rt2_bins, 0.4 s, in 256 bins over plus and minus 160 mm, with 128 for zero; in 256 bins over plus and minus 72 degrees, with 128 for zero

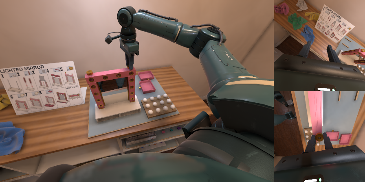R 519 -298 320, 0 0 -100, 99 -13 0, 26. L 460 272 491, 70 6 -71, 9 -100 0, 54. Base. Head -35 44. Camera 97 -47 609, 59 -41 -70, -57 -82 0

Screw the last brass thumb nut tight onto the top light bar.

0 128 128 128 128 128 128 162 128 128 128 128 128 128 129 128 128 128 128 128
